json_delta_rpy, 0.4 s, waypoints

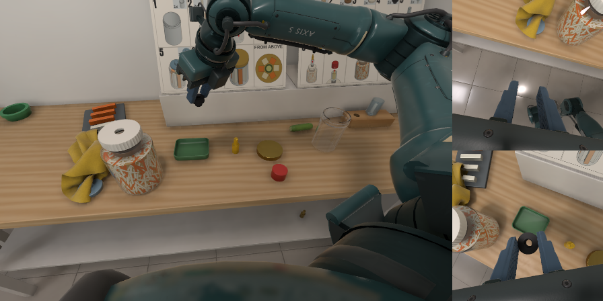R 498 -202 234, 47 11 -87, 20 -98 -1, 28. L 368 205 224, 40 -16 -90, -40 -92 -1, 28. Camera 99 -42 474, 61 -36 -71, -51 -86 0

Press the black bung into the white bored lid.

{"right": {"position": {"x": 21.9, "y": 129.1, "z": 0.6}, "rotation": {"roll": 0.3, "pitch": -0.1, "yaw": 20.3}, "grip": 0.00}, "left": {"position": {"x": 0.1, "y": 0.1, "z": 0.0}, "rotation": {"roll": -0.1, "pitch": 0.0, "yaw": 0.0}}}
